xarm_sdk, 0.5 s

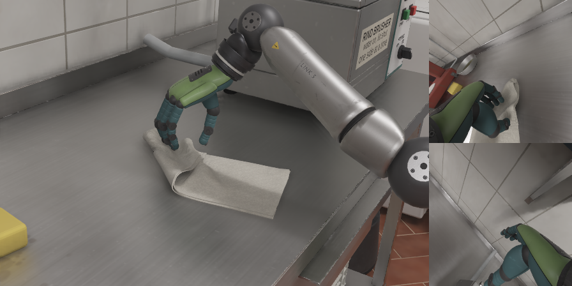R 663 -40 1239, 0 0 -100, 100 2 0, 96, tips 15 -12 123, 21 106 124, 4 106 125, -13 107 122, -28 104 102. L 562 271 897, -1 0 -100, -92 -40 1, 36, tips 15 -21 124, 21 -72 125, 4 -72 125, -12 -71 122, -28 -73 109. Camera 288 1147 1313, 23 -88 -42, -96 -28 7
right.set_servo_cartesian([662.5, -39.7, 1238.7, -180.0, 0.0, 91.2])
right.set_gripper_position(850)
right.move_thumb(14.9, -12.0, 123.1)
right.move_index(21.1, 105.6, 124.2)
right.move_middle(3.9, 106.3, 125.3)
right.move_ring(-12.6, 106.7, 121.6)
right.move_little(-28.2, 104.4, 102.2)
left.set_servo_cartesian([561.8, 271.0, 897.2, 179.3, 0.2, -66.7])
left.set_gripper_position(316)
left.move_thumb(14.9, -21.2, 124.1)
left.move_index(20.7, -71.7, 125.1)
left.move_middle(4.4, -72.1, 124.9)
left.move_ring(-12.2, -71.4, 121.7)
left.move_little(-27.9, -73.4, 109.1)

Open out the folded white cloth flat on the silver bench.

right.set_servo_cartesian([662.6, -39.7, 1238.6, -180.0, 0.0, 91.2])
left.set_servo_cartesian([553.5, 297.9, 929.5, 179.8, 0.1, -83.5])
left.set_gripper_position(318)
left.move_thumb(14.9, -21.7, 124.1)
left.move_index(20.4, -72.3, 125.1)
left.move_middle(4.4, -72.3, 124.8)
left.move_ring(-12.0, -71.8, 121.8)
left.move_little(-27.6, -74.7, 108.9)
